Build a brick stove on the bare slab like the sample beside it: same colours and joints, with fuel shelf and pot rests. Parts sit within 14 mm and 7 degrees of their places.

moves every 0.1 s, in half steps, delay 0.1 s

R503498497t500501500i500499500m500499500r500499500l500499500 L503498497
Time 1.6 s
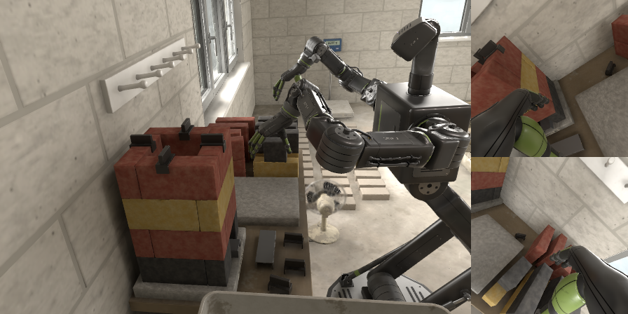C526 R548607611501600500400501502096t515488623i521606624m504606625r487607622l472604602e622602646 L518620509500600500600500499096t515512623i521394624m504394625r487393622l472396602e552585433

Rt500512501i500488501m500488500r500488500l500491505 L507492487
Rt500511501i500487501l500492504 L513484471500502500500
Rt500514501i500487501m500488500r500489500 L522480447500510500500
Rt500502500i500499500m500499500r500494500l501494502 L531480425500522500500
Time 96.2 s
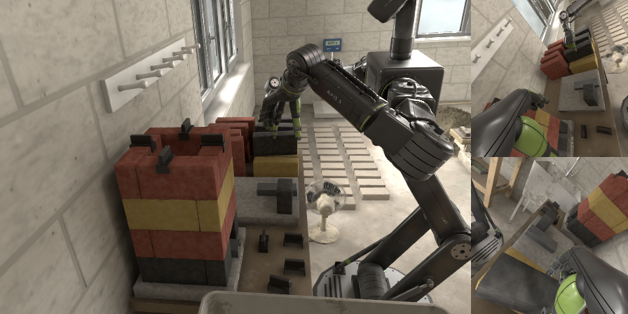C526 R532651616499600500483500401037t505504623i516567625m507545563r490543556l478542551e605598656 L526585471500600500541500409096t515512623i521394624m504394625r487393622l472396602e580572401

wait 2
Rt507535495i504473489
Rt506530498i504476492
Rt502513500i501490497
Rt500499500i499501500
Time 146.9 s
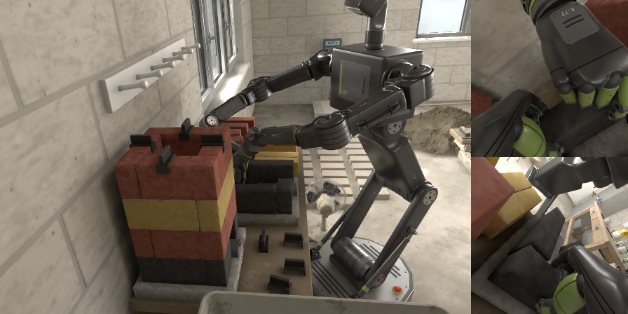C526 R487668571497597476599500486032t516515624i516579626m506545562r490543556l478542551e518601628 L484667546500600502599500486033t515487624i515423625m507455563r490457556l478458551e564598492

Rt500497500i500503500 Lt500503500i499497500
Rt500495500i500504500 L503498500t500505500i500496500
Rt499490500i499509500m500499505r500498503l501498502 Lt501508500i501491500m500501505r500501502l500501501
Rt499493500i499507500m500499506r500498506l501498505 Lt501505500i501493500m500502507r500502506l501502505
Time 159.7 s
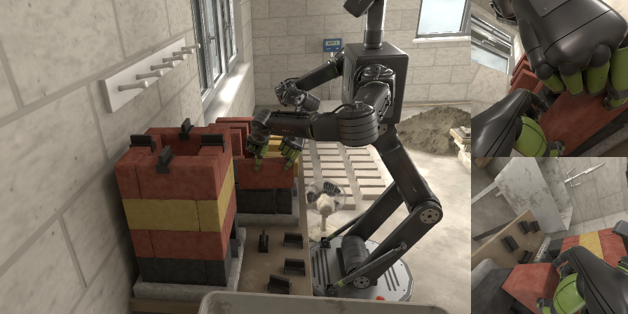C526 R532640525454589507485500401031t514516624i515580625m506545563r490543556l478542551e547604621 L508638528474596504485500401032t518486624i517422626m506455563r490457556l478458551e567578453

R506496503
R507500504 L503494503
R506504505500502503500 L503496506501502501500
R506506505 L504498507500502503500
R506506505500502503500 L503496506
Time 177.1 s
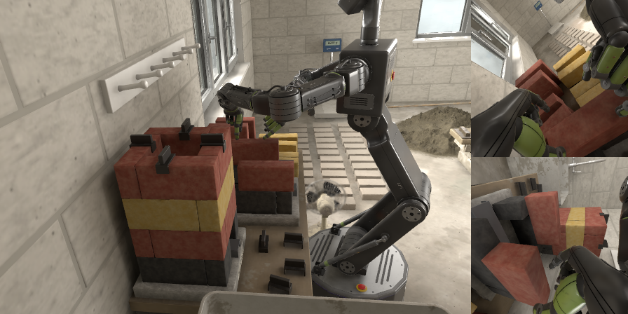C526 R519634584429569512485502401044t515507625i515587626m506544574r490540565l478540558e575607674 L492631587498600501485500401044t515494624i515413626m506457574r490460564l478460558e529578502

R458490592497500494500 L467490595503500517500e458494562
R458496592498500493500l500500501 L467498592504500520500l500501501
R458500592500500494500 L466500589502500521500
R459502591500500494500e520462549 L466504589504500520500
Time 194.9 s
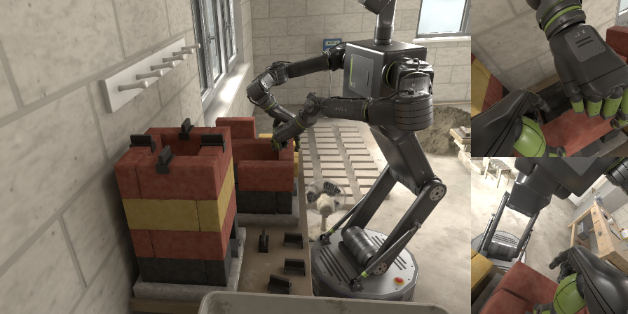C526 R538634567500600499598500479044t515506624i515587625m506544574r490540565l479540559e538588637 L534633541506596528598500479044t515493624i515413626m506456574r490460566l479461559e606576466

R510494512487516502500 L495494517485516505500
R510494515486518503500e500506550 L495494520485518505500
R510496515487518505500e502500551 L495494520485518505500
R510496515487518505500 L495494520483518506500
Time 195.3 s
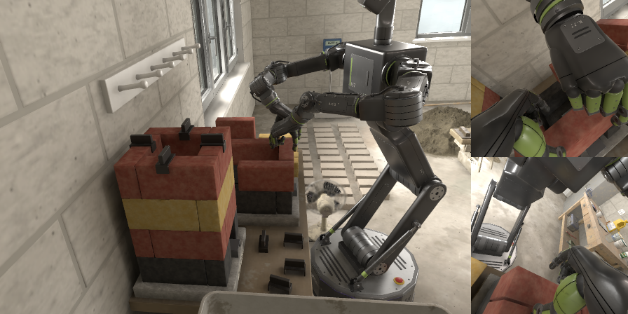C526 R539633569496599490595501467044t515506624i515587625m506544574r490540566l478539560e538589648 L533632544506599516594500467044t515493624i515413626m506456574r490460566l479461560e601574468

R508496515489516503500 L496496519486516506500
R506496514490512502500 L498496517490512505500
R505498510493508502500 L499496513494508503500
hold
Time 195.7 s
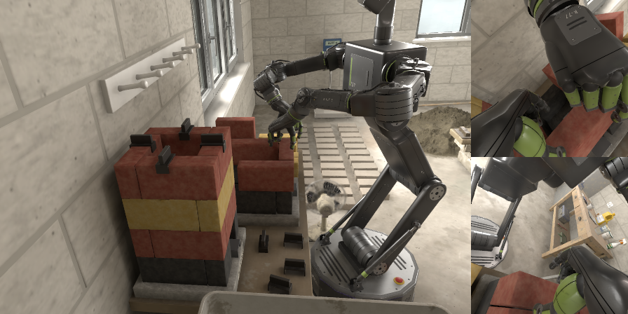C526 R541633571492598482591500457044t515506624i515587625m506544574r490540566l478539560e539590657 L531631547503600507590500457044t515493624i515413626m506456574r490460566l479461560e596572471

hold
hold
hold
L501498501
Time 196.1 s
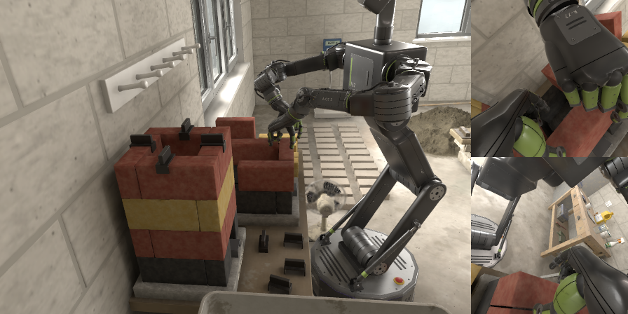C526 R541633571492598482590500457044t515506624i515587625m506544574r490540566l478539560e539591659 L531631548503600506590500456044t515493624i515413626m506456574r490460566l479461560e595572472

R501498501 L500500500
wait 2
R501498501
B500500497
B502499488
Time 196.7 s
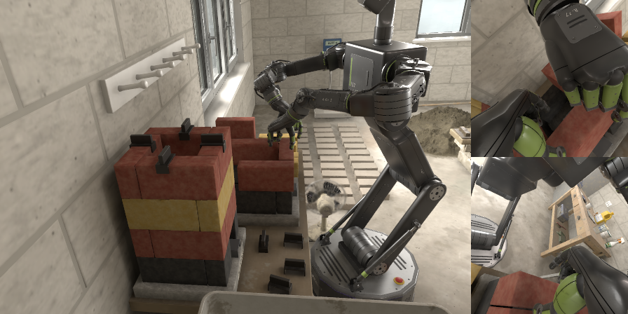C526 R540633571492598482590500457044t515506624i515587625m506544574r490540566l478539560e539591659 L531632547503600506590500456044t515493624i515413626m506456574r490460566l479461560e595572472

B503497475
R499500504 B505495462
L500498506 B506494452
B507494443
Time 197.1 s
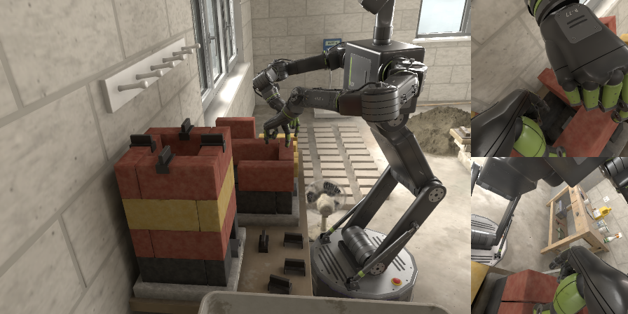C526 R538633578490598483587500451044t515506624i515587625m506544574r490540566l478539560e542591666 L527632555503600506587500450044t515493624i515413626m506456574r490460566l479461560e585572476

B508493435
B508492429
B509491426
B509491424
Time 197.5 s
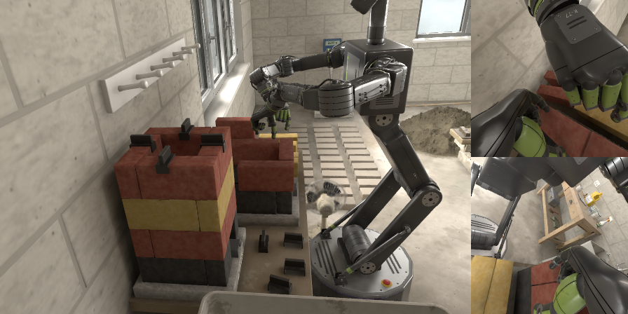C526 R533633601487598485576500435044t515506624i515587625m506544574r490540566l478539560e554591686 L517632580504600506576500435044t515493624i515413626m506456574r490460566l479461560e560572490

B509491424
B508492427
B508492432
B508493439
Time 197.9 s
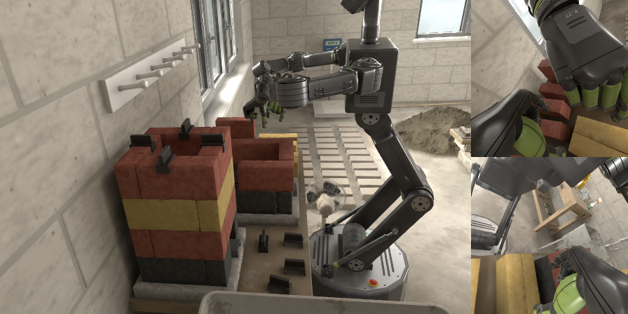C526 R532633628484598488559500419044t515506624i515587625m506544574r490540566l478539560e573591705 L513632611506600504559500419044t515493624i515413626m506456574r490460566l479461560e534572514

B507494447
B505495457
B503497468
B502498480
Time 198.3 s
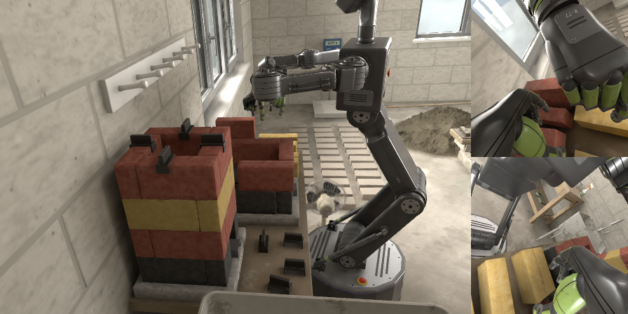C526 R536633647482598491545500411044t515506624i515587625m506544574r490540566l478539560e589591717 L514632634506600503544500410044t515493624i515413626m506456574r490460566l479461560e519572534

hold
hold
hold
hold
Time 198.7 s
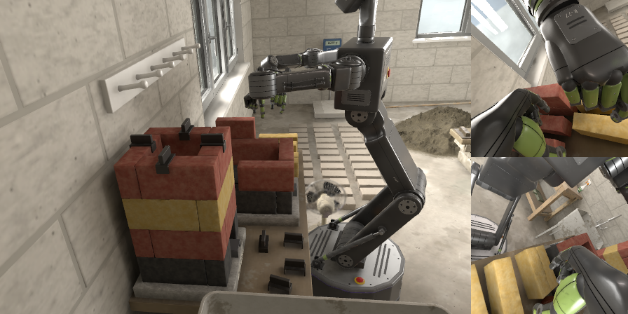C526 R538633651482598491541500409044t515506624i515587625m506544574r490540566l478539560e593591719 L515632638506600503541500409044t515493624i515413626m506456574r490460566l479461560e516572539

hold
hold
R489500512499504501500 L489500515499504504500
R477500522497508506500t500505500i500495500r500500499l501500499 L474500531496508507500t500495500i500505500r500500499l500500499
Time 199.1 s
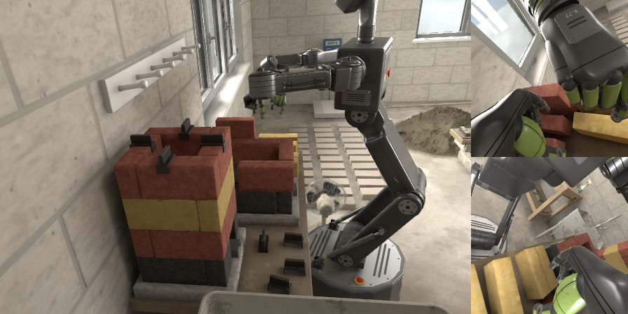C526 R538633651482598492541500409044t515506624i515587625m506544574r490540566l478539560e593591718 L515632638506600503541500409044t515493624i515413626m506456574r490460566l479461560e516572539

R471502531495514512500t500499500i501500500r500501500l501500500 L465502544495514512500t500501500i500499500r499500500l500501500
R470504532493522516500t500505500i500495500r500500499l500500499 L464502551494522519500t500496500i500504500r500500499l500500499
R471504531495526517500t500499500i500501500r500500501l500501500 L465502552494524524500t500501500i500499500r500500501l500500501
R471502528496526519500 L465500552494526524500
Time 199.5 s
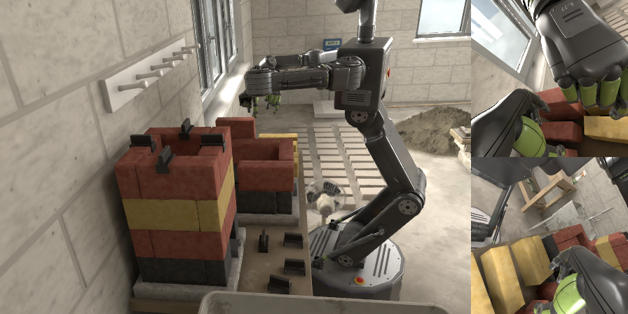C526 R531634656474596491531499405041t515508624i515585626m506544574r490540566l479539559e596592721 L507633646498600499531500405041t515492625i515414626m506456574r490460566l479461559e514572549

R470502527497526521500l500500501 L465500549497526524500
R468502525497526521500e525506515 L464502548498526526500e498496552
R468504522498526520500 L465506547498526526500
R467506521498526520500 L466504545499524524500
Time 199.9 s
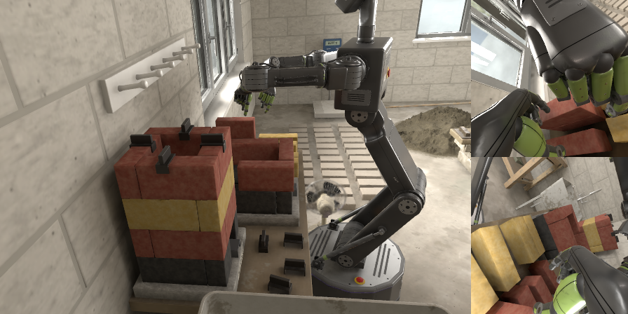C526 R523635663458591495512500401042t515508624i515585626m506544574r490540567l479539560e602594724 L498633658479598498511500401041t515492625i515415626m506456574r490460567l478461560e513571561

R465508520501528520500 L468506544501524523500
R464508521501526520500 L465508544502526524500
R457510526501522517500 L459512547502522521500
R453516530501518514500 L455516546502518518500
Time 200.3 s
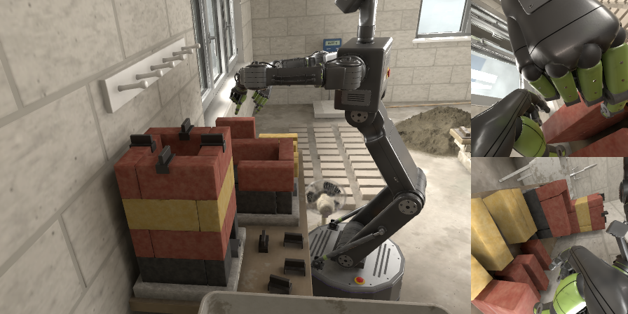C526 R514637668445584504492500400042t515508624i515585626m506544574r490540567l478539560e606596726 L489635668462593503492500400041t515492625i515415626m506456574r490460567l478461560e513573570

R460520526502512510500 L462520535
R474522519 L475522521502504504500
R490514507 L489512509
R500502500
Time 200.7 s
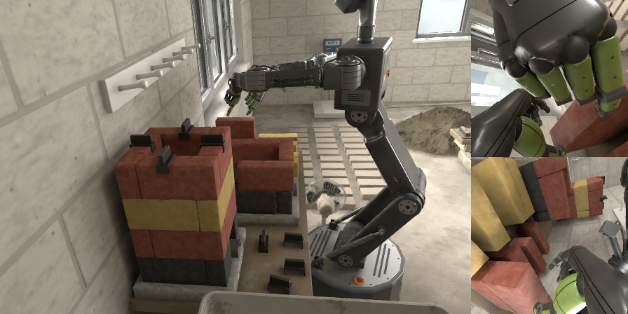C526 R505641674440580510483500401042t515508624i515585626m506544574r490540567l478539560e604600724 L481640677455589507483500401041t515492625i515415626m506456574r490460567l478461560e514579579

hold
hold
R501498499
hold
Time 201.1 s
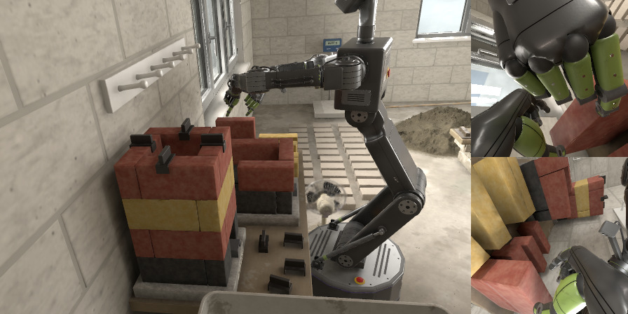C526 R505642674440579510483500401042t515508624i515585626m506544574r490540567l478539560e604600724 L480640677455589508483500401041t515492625i515415626m506456574r490460567l478461560e515579579

R500498497
L503498497
hold
hold
hold
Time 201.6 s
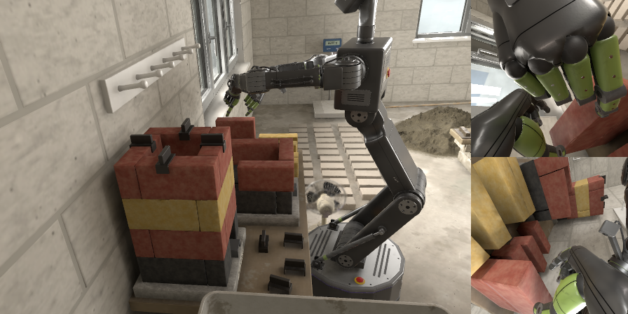C526 R505642674440580510483500401042t515508624i515585626m506544574r490540567l478539560e604600723 L480640677455589508483500401041t515492625i515415626m506456574r490460567l478461560e515579579

R503512497e497500497 L501510496
R504526496499500499500 L500526494
R503540497 L501540496
R503546497 L503546497e505522513
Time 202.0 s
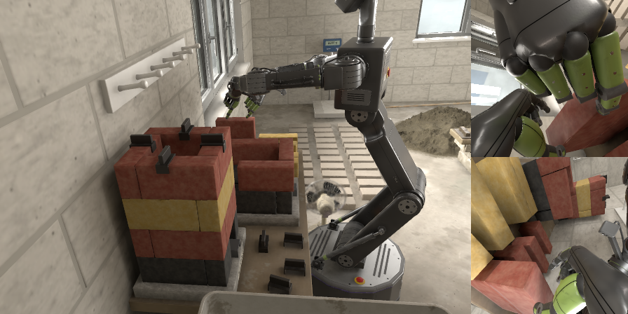C526 R505646674441580510483499401042t515508624i515585626m506544574r490540567l478539560e604600723 L480644677455589508483500401041t515492625i515415626m506456574r490460567l478461560e515581579

R503540497 L503540497
R503528497 L503526497
R503514497 L503514497
hold
